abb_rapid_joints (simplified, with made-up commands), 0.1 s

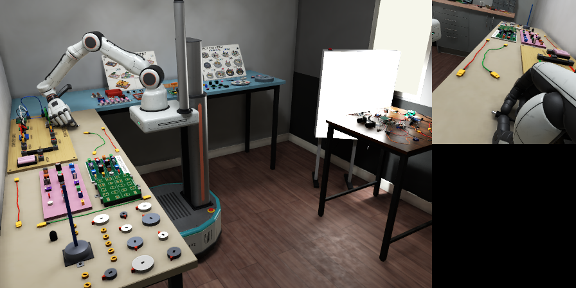R joints 32 51 83 -113 -109 97, 487 -140 850, -41 22 -89, 16 97 17, 0, tips 25 54 154, 26 78 156, 9 62 99, -14 57 89, -30 57 79. Torso joints 529. Base. Camera 625 1873 1516, -42 -82 -39, -89 46 -2
MoveAbsJ [31.8,51.2,83.1,-112.9,-109.4,96.6], v10, fine, tool0;
g_MoveTo 0.0;
Set_thumb [24.8,53.5,153.8];
Set_index [26.5,78.2,156.1];
Set_middle [8.9,61.8,99.3];
Set_ring [-13.7,57.1,88.7];
Set_little [-30.1,56.9,79.5];
Set_torso [528.6];
Set_base [0.0,0.0,0.0];

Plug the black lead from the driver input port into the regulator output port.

MoveAbsJ [31.8,51.0,83.1,-112.7,-109.8,97.0], v10, fine, tool0;
Set_thumb [25.8,64.8,148.9];
Set_index [28.5,67.0,150.2];
Set_middle [8.9,61.8,95.5];
Set_ring [-13.7,57.7,84.8];
Set_little [-29.6,57.8,76.7];
